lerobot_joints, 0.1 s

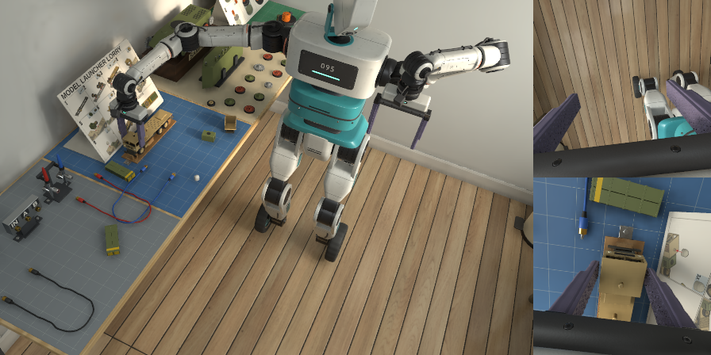R joints 76 69 -86 58 -89 80 -11, 461 -602 860, 0 0 -100, -1 -100 0, 67. L joints -12 130 40 111 135 -95 42, 339 281 1184, 0 0 -100, 0 -100 0, 128. Torso joints 377. Base. Camera 1553 310 2191, -64 -22 -74, -41 91 9
{"right_j1.pos": 76.2, "right_j2.pos": 69.2, "right_j3.pos": -86.1, "right_j4.pos": 58.0, "right_j5.pos": -89.3, "right_j6.pos": 79.8, "right_j7.pos": -10.6, "right_grip.pos": 53, "left_j1.pos": -11.7, "left_j2.pos": 130.3, "left_j3.pos": 40.4, "left_j4.pos": 111.0, "left_j5.pos": 135.3, "left_j6.pos": -94.6, "left_j7.pos": 41.9, "left_grip.pos": 100, "t1.pos": 376.8, "forward.pos": 0.0, "left.pos": 0.0, "turn_left.pos": 0.0}

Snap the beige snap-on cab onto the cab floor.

{"right_j1.pos": 76.3, "right_j2.pos": 69.2, "right_j3.pos": -86.1, "right_j4.pos": 58.1, "right_j5.pos": -89.4, "right_j6.pos": 79.9, "right_j7.pos": -10.5, "right_grip.pos": 53, "left_j1.pos": -11.7, "left_j2.pos": 130.2, "left_j3.pos": 40.4, "left_j4.pos": 111.0, "left_j5.pos": 135.3, "left_j6.pos": -94.6, "left_j7.pos": 41.9, "left_grip.pos": 100, "t1.pos": 376.7, "forward.pos": 0.2, "left.pos": 0.0, "turn_left.pos": 0.0}
